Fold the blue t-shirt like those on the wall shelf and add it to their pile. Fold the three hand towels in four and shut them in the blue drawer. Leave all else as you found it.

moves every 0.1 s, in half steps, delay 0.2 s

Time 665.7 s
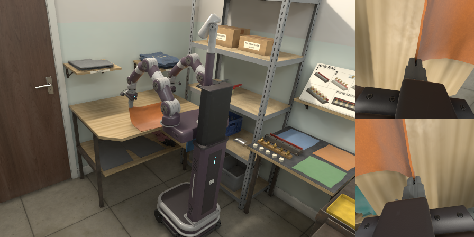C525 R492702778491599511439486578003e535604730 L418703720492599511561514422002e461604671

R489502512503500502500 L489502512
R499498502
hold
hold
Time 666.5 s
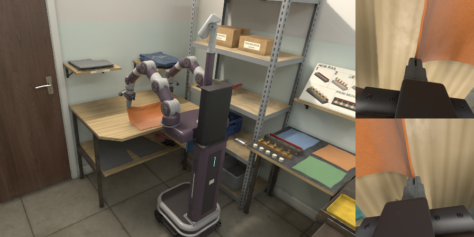C525 R489704782490599512439484578003e533608732 L415704723491599512561515422002e459607674

R540498450493500495500 L539498449492500497500
R549500442492500494500 L546502439492500494500
R551506438490500493500 L547508435490500493500
R550514440489500492500 L545516437489500492500
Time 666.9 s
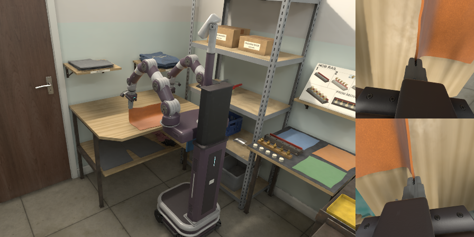C525 R497704773493599508438489578003e536603728 L422705715493599509562511422002e463602670

R549522442487500491500 L546524439489500492500
R547528445487500491500 L543532443489502492500
R544532448490500490500 L541534446489502492500
R540536450491500491500 L539536449490500490500
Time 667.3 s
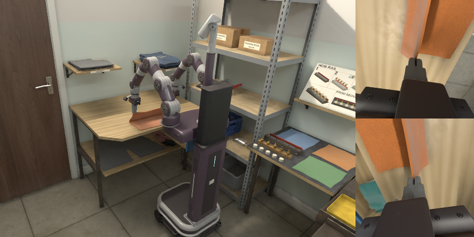C525 R507708762499600501438499578003e539600726 L431710702498600502562503421002e464599667

R536536457492500494500 L534534456490500493500
R533534460492500494500 L531536460492500494500
R530534465492500494500 L527536465493500495500
R526534467493500495500 L526534467493500495500
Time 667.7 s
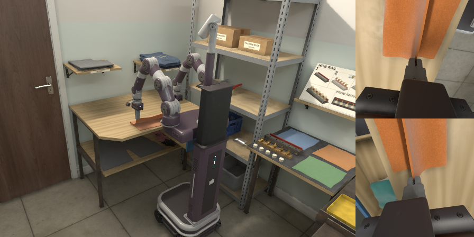C525 R514716752504600495438506578003e538601726 L439717693503600495562494421002e463601668

R523530472493500495500 L521530471493500495500
R520528475496500495500 L519528474495500497500
R518526478496500495500e485512514 L515526479497500498500e495510504
R514524480497500498500e490506510 L516524482497500498500e490514510
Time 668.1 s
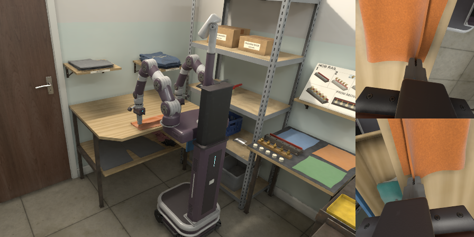C525 R519723746507599491438512578003e537604728 L443724687506599491561489422002e461604669

R510518485e491510509 L512518487497500498500e493508507
R509512491498500499500e498506503 L508512489e493510507
R506504495e497506505 L505506493e497504500
Le499506502
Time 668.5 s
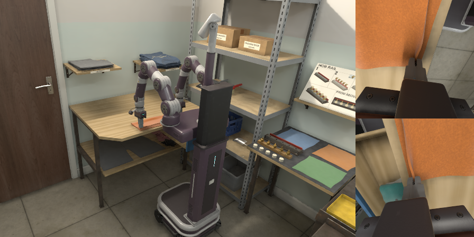C525 R521727744508599489438514578003e535606729 L446729684508599490561487422002e460607671

L501500498
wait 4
R502500497
hold
hold
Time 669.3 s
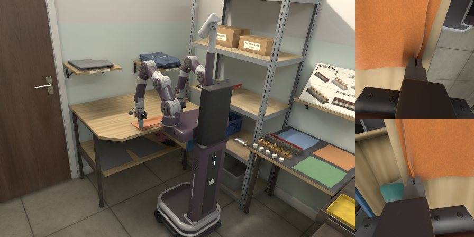C525 R521728743508599489438514578003e534606730 L446729684508599490561487422002e460607671

hold
R505500496 L505500493498500499500
R507500493 L507502490
R509502491 L511502488498498499500
R509502491501500498510 L510502490498498499510
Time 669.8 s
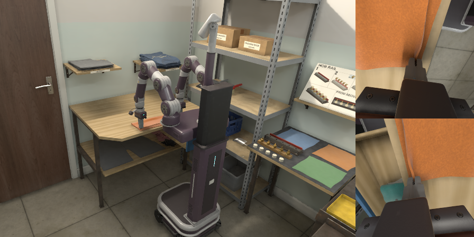C525 R522728743508599489438514578003e535606729 L446729684508599489561487422002e460607671

R507500493501500498506 L507502490498500499506
R505500493 L507502490498500499507
R505498493500500500506 L506498492
R505498493500500500513 L505496493500500500508
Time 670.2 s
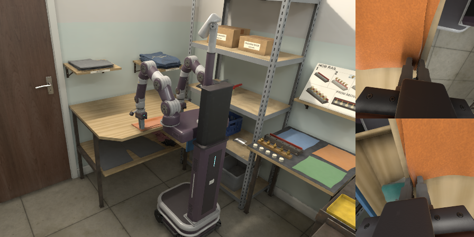C525 R523728741509599489439514578007e535606729 L448730682509599489562486423007e460607670

R505498493 L505498493
R505498493500500500506 L506498495500500500507
R506496495 L506496495
R506492495 L505492493
